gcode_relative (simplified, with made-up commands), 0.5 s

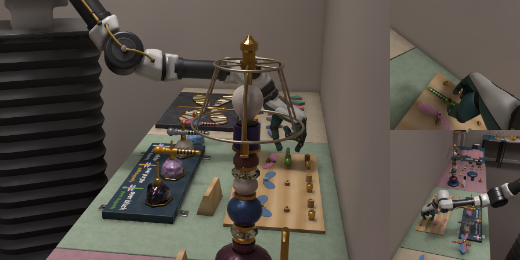R 539 -497 55, 0 0 -100, 87 -49 0, 16, tips 15 25 124, 15 69 126, 6 43 74, -10 41 66, -21 39 59. Base. Camera -144 -1670 526, 33 89 -30, 94 -34 0

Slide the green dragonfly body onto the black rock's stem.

G91 G1 X0.0 Y-0.2 Z-19.9 A0.0 B0.0 C0.0 S16.2
